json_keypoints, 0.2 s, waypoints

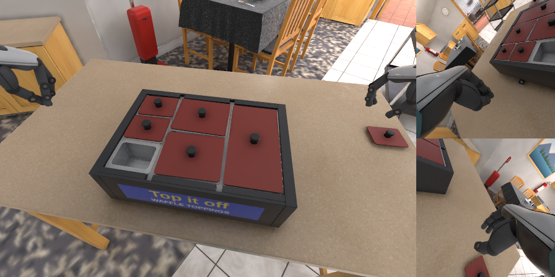R 565 -437 125, -1 1 -100, 89 46 0, 34, tips 15 22 124, 21 71 125, 4 71 125. L 516 350 186, 0 0 -100, -82 57 0, 0, tips 10 -44 121, 22 -47 125, 4 -53 126. Base. Head 0 50. Camera 182 0 457, 64 0 -77, 0 -100 0
{"right": {"points": [565.9, -438.2, 244.6, 541.5, -449.2, 124.6, 589.2, -424.7, 124.6], "thumb": [14.7, 22.3, 124.1], "index": [21.2, 71.1, 125.0], "middle": [3.5, 70.8, 125.1]}, "left": {"points": [516.1, 350.4, 305.7, 507.8, 356.2, 185.7, 524.2, 344.7, 185.7], "thumb": [10.2, -43.9, 121.3], "index": [21.6, -47.4, 124.7], "middle": [3.7, -53.0, 126.2]}, "base": [0.0, 0.0, 0.000], "head": [0.002, 0.874]}

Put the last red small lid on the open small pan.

{"right": {"points": [570.6, -489.1, 235.2, 546.7, -500.0, 115.1, 595.5, -477.7, 115.3], "thumb": [14.7, 21.9, 124.1], "index": [20.7, 71.3, 125.0]}, "left": {"points": [516.2, 350.5, 306.0, 507.9, 356.3, 186.0, 524.3, 344.8, 186.0], "thumb": [11.2, -43.5, 121.6], "index": [21.4, -46.9, 124.9], "middle": [4.1, -50.9, 125.6]}, "base": [0.1, 0.0, 0.000], "head": [0.004, 0.873]}
